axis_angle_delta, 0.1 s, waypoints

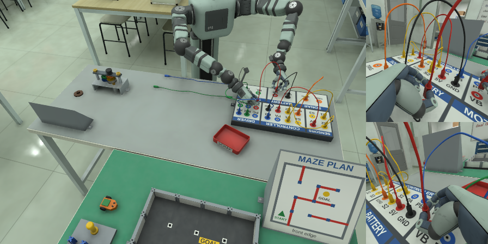R 716 34 75, 24 80 -56, 97 -25 5, 2, tips 14 28 90, 15 48 91, 5 38 53, -8 36 47. L 661 155 74, 45 -72 -53, -87 -50 -5, 2, tips 13 -28 90, 15 -48 91, 5 -38 52, -8 -36 47. Base. Camera 1534 -507 925, -68 12 -73, 23 97 -5

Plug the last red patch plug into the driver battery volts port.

right position: 0.1 0.1 0.2; rotation: 0.76 0.65 0.09 0.3; gripper: 0.1; thumb: 0.0 0.6 -0.3; index: 0.1 -0.8 -0.4; middle: 0.0 0.0 0.0; ring: 0.0 0.0 0.0
left position: 0.0 0.0 0.0; rotation: 0.93 0.37 -0.07 0.1; gripper: 0.0; thumb: 0.2 -0.7 -0.3; index: 0.1 0.6 -0.3; middle: 0.0 0.0 0.0; ring: 0.0 0.0 0.0
base: 0.0 0.0 0.0
